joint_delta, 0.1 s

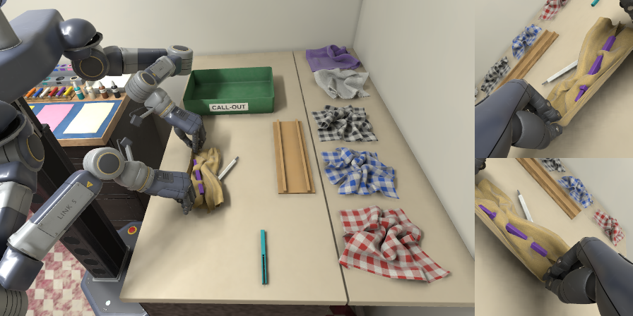R joints 71 72 -90 133 47 -72 47, 403 -172 34, 8 2 -100, 96 27 8, 0, tips 15 47 123, 23 52 126, 5 45 123, -13 47 122, -28 49 109. L joints 30 73 -88 126 35 -93 72, 401 37 34, 10 2 -100, -96 28 -9, 0, tips 13 -43 124, 21 -50 126, 5 -50 127, -12 -47 121, -28 -49 109. Torso joints 561. Base. Camera 602 -637 641, -7 71 -70, 100 4 -7

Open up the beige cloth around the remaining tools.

R502499497502498500501500t505535478i496476488m500494497r500500500l500501500 L496501498499500496500500t507464479i497522488m500513492r500499500l500499500
